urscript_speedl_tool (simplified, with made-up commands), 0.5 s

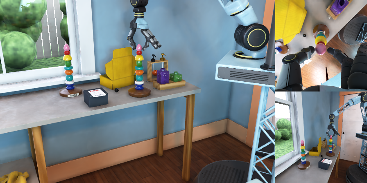R 7 350 1748, -1 100 0, 91 1 -42, 42, tips 0 -34 176, 30 123 159, 0 31 178, -30 124 157. Camera 666, 0 35 94, 100 1 0

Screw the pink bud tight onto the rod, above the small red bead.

speedl(in_tool([0.003, -0.002, -0.002, -0.01, 0.00, -0.61]), a=5)
rq_move(186)
set_thumb([0.000, 0.000, 0.000])
set_index([0.000, 0.001, -0.001])
set_middle([0.000, 0.000, 0.000])
set_ring([0.000, 0.000, 0.000])
